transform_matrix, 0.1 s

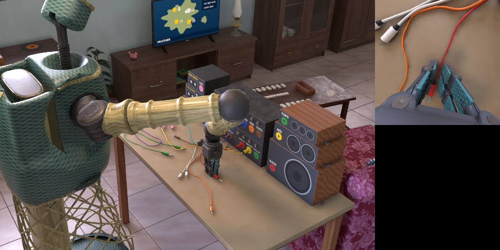R 589 -265 18, 0 0 -100, 100 -4 0, 17. Base. Camera -526 -1670 1350, 49 70 -52, 83 -56 1
matrix: 0.040 0.999 0.000 0.589 0.999 -0.040 -0.003 -0.265 -0.003 0.000 -1.000 0.018; gripper: 0.017
base: 0.000 0.000 0.000

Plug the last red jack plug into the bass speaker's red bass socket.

matrix: 0.040 0.999 0.000 0.589 0.999 -0.040 -0.003 -0.265 -0.003 0.000 -1.000 0.017; gripper: 0.002
